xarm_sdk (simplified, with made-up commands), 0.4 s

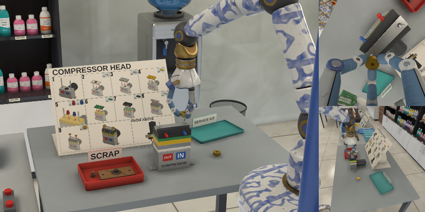R 505 101 182, 0 -1 -100, 100 -8 0, 20, tips 0 -18 146, 16 10 146, -15 9 146. Base. Camera -753 1001 797, 79 -50 -36, -54 -84 1
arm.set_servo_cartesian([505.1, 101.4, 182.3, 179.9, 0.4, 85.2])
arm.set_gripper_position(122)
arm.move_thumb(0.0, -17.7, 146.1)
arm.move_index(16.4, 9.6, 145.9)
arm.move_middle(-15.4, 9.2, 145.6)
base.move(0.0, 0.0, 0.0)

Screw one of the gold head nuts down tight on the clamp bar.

arm.set_servo_cartesian([505.0, 100.8, 181.0, 179.8, 0.2, 85.2])
arm.set_gripper_position(33)
arm.move_thumb(0.0, -7.8, 141.3)
arm.move_index(4.3, 2.1, 139.2)
arm.move_middle(-4.0, 2.6, 139.3)
base.move(-0.1, 0.0, 0.0)
